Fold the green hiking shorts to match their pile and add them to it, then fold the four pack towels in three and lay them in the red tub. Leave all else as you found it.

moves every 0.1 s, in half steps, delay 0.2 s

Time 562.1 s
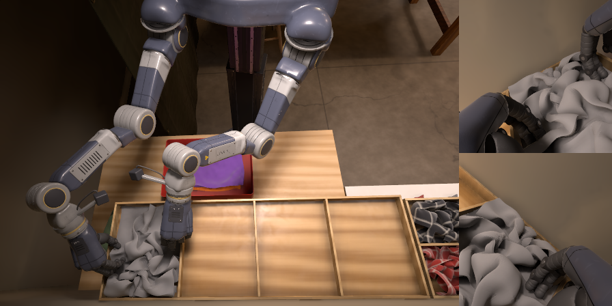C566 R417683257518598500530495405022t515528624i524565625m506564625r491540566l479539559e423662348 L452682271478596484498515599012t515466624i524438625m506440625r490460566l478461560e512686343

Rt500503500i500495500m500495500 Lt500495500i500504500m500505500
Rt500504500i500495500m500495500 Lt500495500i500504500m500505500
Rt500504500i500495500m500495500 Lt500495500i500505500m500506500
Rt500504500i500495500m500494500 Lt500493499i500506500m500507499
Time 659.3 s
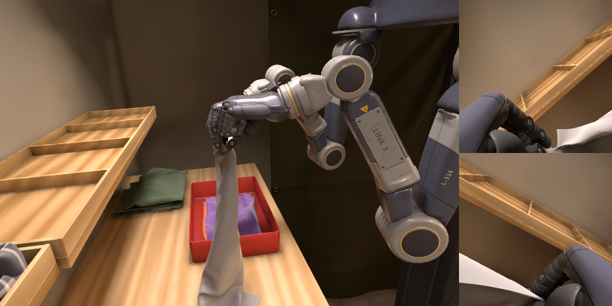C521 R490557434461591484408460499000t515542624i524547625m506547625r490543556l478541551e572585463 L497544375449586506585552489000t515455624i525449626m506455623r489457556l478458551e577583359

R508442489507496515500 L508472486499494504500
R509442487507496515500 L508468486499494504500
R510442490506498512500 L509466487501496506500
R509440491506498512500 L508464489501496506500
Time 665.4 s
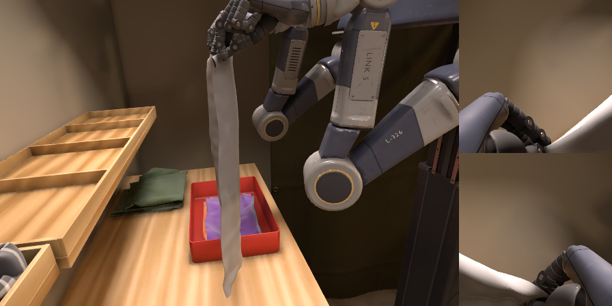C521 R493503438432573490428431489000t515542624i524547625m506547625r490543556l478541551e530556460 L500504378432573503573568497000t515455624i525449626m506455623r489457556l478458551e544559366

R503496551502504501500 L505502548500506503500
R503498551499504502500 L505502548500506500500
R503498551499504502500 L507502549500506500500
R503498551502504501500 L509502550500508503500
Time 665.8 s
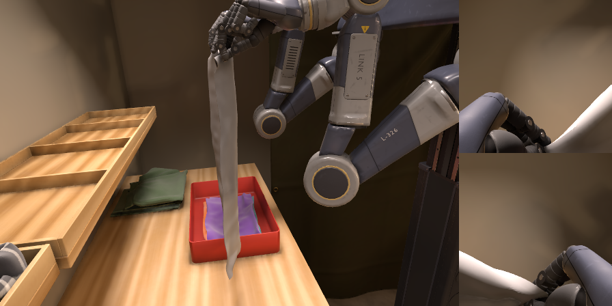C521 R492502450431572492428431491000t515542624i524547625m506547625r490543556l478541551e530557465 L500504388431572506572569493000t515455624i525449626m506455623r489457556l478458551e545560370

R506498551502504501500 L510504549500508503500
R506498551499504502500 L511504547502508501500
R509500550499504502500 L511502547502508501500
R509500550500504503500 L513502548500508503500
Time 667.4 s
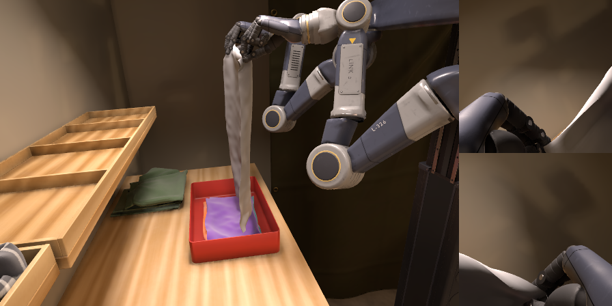C521 R503506495427569498431427498000t515542624i524547625m506547625r490543556l478541551e545563492 L514508432431568523565573479000t515455624i525449626m506455623r489457556l478458551e554563385

R530522531500506500500e550528516 L536522525500508500500
R530528524 L533530519501506498500
R524536512500502500500 L524536507501504498500
R513538502501502498500 L516538499
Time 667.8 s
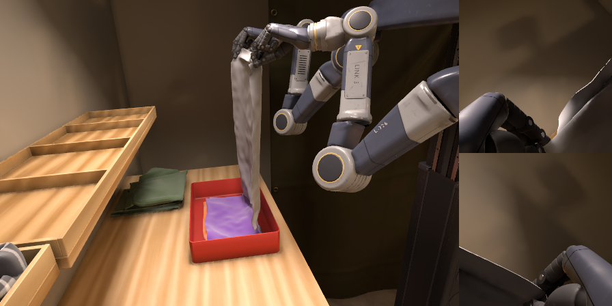C521 R509511502427568500432427501000t515542624i524547625m506547625r490543556l478541551e555569495 L521514439432568526564573475000t515455624i525449626m506455623r489457556l478458551e558567385

R507532497 L508534496498500499500
R504524498501500498500 L503526495
R503512500 L502512497
hold
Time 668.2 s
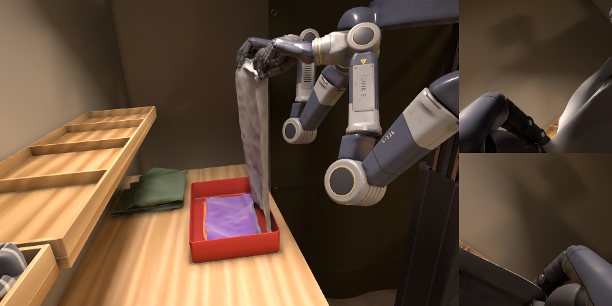C521 R511518503428569501431428501000t515542624i524547625m506547625r490543556l478541551e561576489 L523521439433569526564572474000t515455624i525449626m506455623r489457556l478458551e563572381

hold
hold
hold
L502498494501500498500
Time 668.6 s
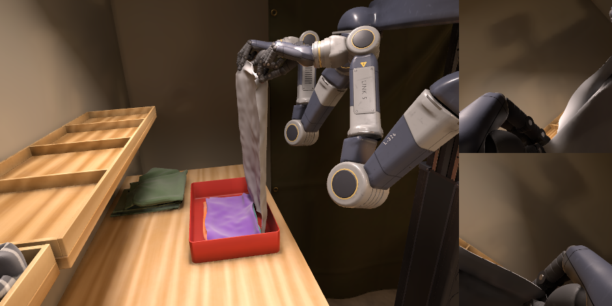C521 R511519503428569501431428501000t515542624i524547625m506547625r490543556l478541551e561576489 L523522440433569526564572474000t515455624i525449626m506455623r489457556l478458551e564572380

hold
L502498497
hold
hold
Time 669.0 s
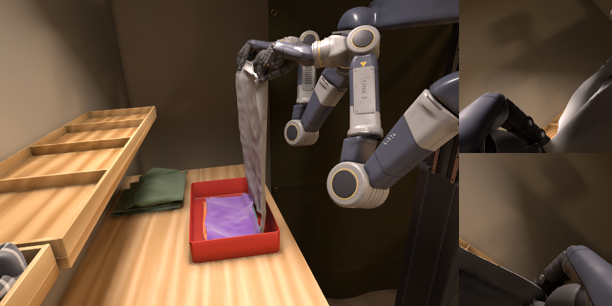C521 R511519503428569501431428501000t515542624i524547625m506547625r490543556l478541551e561576489 L523522439433569527565572475000t515455624i525449626m506455623r489457556l478458551e563572381

hold
hold
hold
hold
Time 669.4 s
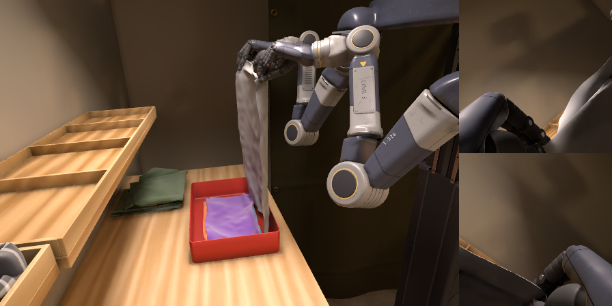C521 R511519503428569501431428501000t515542624i524547625m506547625r490543556l478541551e561576489 L523522439433569527565572475000t515455624i525449626m506455623r489457556l478458551e563572381

hold
hold
hold
hold
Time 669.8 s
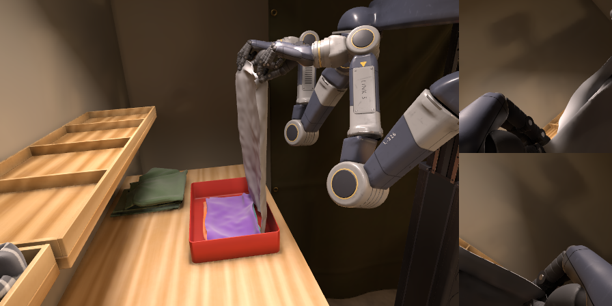C521 R511519503428569501431428501000t515542624i524547625m506547625r490543556l478541551e561576489 L523522439433569527565572475000t515455624i525449626m506455623r489457556l478458551e563572381

hold
hold
hold
hold
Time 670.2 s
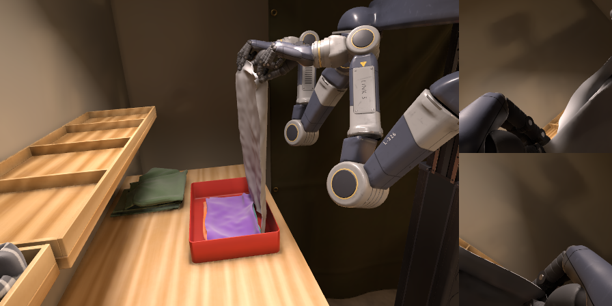C521 R511519503428569501431428501000t515542624i524547625m506547625r490543556l478541551e561576489 L523522439433569527565572475000t515455624i525449626m506455623r489457556l478458551e563572381

hold
hold
hold
hold
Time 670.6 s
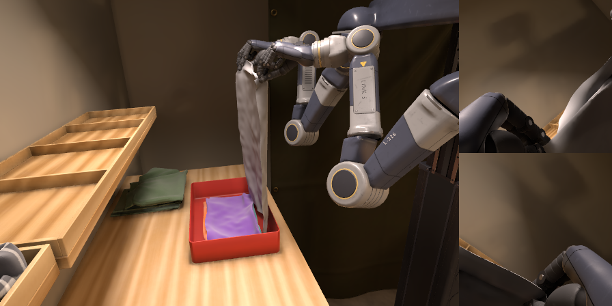C521 R511519503428569501431428501000t515542624i524547625m506547625r490543556l478541551e561576489 L523522439433569527565572475000t515455624i525449626m506455623r489457556l478458551e563572381

R498508496500500497500 L497506498498500499500
R492516494501500496500 L490516498498498496500
R485524490500500493500 L481526499497494493500
R481530489500500493500 L476532500497494493500
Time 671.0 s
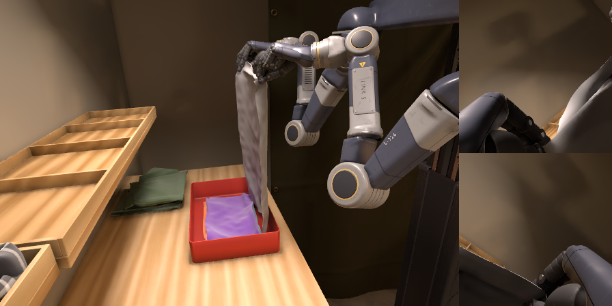C521 R510521502429571501429429501000t515542624i524547625m506547625r490543556l478541551e562577487 L521524440434571526566571474000t515455624i525449626m506455623r489457556l478458551e564573380

R475534490500498493500 L470534498497494490500
R471534492500498490500 L465534497497494490500
R467534494500498490500 L463534496499494492500
R466532493501498491500 L462534495499494492500
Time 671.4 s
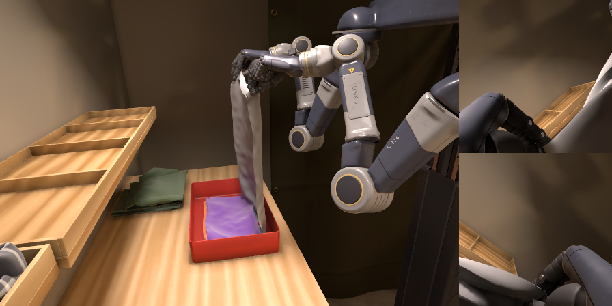C521 R504529501435576500424435501000t515542624i524548625m506547625r490543556l478541551e564580482 L514531440438576521572566476000t515455624i525449626m506455623r489457556l478458551e565574378

R465532495501498491500 L461532492497492490500
R463530493501498491500 L461530492497492490500
R463530493500500490500 L460530494499494492500
R462530495500500490500 L460530494497494493500
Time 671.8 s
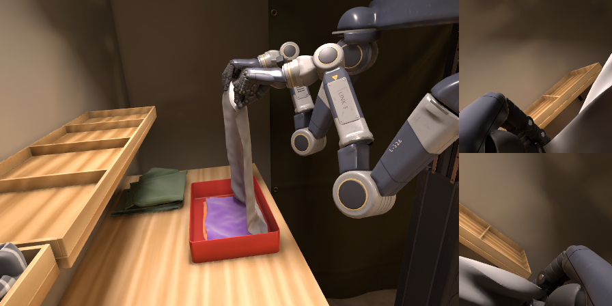C521 R496536500440580499420440499000t515542624i524548625m506547625r490543556l478541551e565581479 L505539439443580516578559479000t515455624i525449626m506455623r489457556l478458551e565575376

R462530495500498493500 L463530493497494493500
R465530495500498493500 L463532493499496492500
R466532493501500491500 L462532495499496492500
R465532495501500491500 L463532493499496492500
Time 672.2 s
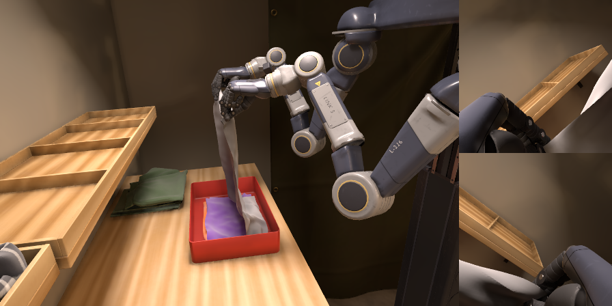C521 R487544499446584498416446498000t515542624i524548625m506547625r490543556l478541551e565581478 L496547438447584512582554481000t515455624i525449626m506455623r489457556l478458551e564575375

R465534495500500493500 L463532493499496492500
R465532495500500493500 L463534493499496492500
R466532493501500491500 L463534493499498492500
R464532492501500491500 L463534493500498493500
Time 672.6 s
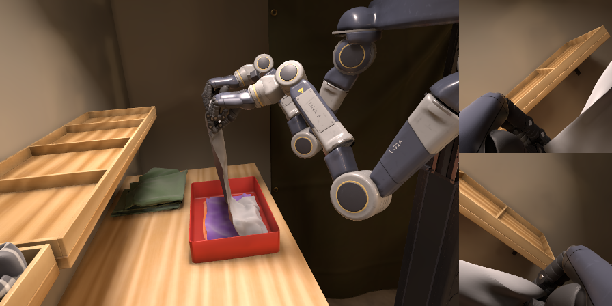C521 R478552498452588499412452498000t515542624i524548625m506547625r490543556l478541551e564581476 L487555437453588509586548483000t515455624i525449626m506455623r489457556l478458551e563574375

R463534493500500493500 L463534493500496493500
R465534495500500493500 L463532493499496492500
R467532494500502493500 L466530496497498493500
R470528494500502493500 L469528495499498494500
